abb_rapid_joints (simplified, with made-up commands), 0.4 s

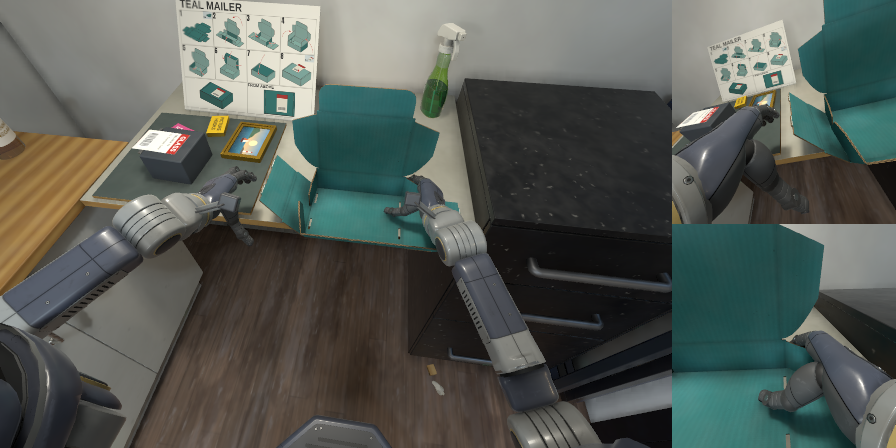R joints 27 24 -49 83 7 -34 57, 631 -67 919, 42 56 -72, 90 -33 27, 66, tips 28 7 124, 21 88 125, 4 87 125, -12 83 122, -27 87 110. L joints 83 61 -100 114 32 -44 62, 506 244 976, 30 -33 -89, -95 -22 -24, 96, tips 15 25 115, 21 -119 116, 4 -120 117, -13 -120 114, -28 -114 95. Torso joints 621. Base. Head 8 52. Camera 105 12 1475, 61 8 -79, 14 -99 0
T_ROB_R: MoveAbsJ [27.2,24.1,-49.3,83.1,6.8,-33.8,57.3], v10, fine, tool0;
T_ROB_R: g_MoveTo 65.9;
T_ROB_R: Set_thumb [27.7,6.8,124.1];
T_ROB_R: Set_index [21.1,88.4,125.1];
T_ROB_R: Set_middle [4.2,87.1,125.0];
T_ROB_R: Set_ring [-12.4,83.1,121.9];
T_ROB_R: Set_little [-27.0,86.8,109.9];
T_ROB_L: MoveAbsJ [83.4,61.4,-99.8,114.2,32.3,-43.8,62.0], v10, fine, tool0;
T_ROB_L: g_MoveTo 96.0;
T_ROB_L: Set_thumb [15.0,25.3,115.3];
T_ROB_L: Set_index [20.9,-118.8,115.8];
T_ROB_L: Set_middle [4.2,-119.6,117.3];
T_ROB_L: Set_ring [-13.0,-120.4,113.7];
T_ROB_L: Set_little [-27.6,-114.4,94.7];
Set_torso [620.9];
Set_base [0.0,0.0,0.0];
Set_head [8.0,51.9];

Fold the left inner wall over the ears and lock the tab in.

T_ROB_R: MoveAbsJ [26.8,23.8,-49.2,82.0,5.2,-33.0,57.6], v20, fine, tool0;
T_ROB_R: g_MoveTo 66.9;
T_ROB_R: Set_thumb [15.0,5.8,124.5];
T_ROB_R: Set_index [21.0,87.7,125.1];
T_ROB_R: Set_middle [4.2,86.9,125.0];
T_ROB_R: Set_ring [-12.5,83.1,121.9];
T_ROB_R: Set_little [-27.9,90.2,108.4];
T_ROB_L: MoveAbsJ [79.9,60.7,-100.6,109.0,33.1,-41.9,62.4], v80, fine, tool0;
T_ROB_L: Set_thumb [15.0,25.5,115.2];
T_ROB_L: Set_index [20.8,-118.8,116.3];
T_ROB_L: Set_ring [-12.9,-120.5,113.6];
T_ROB_L: Set_little [-27.9,-116.4,92.8];
Set_base [0.1,0.0,0.0];
Set_head [7.9,51.9];
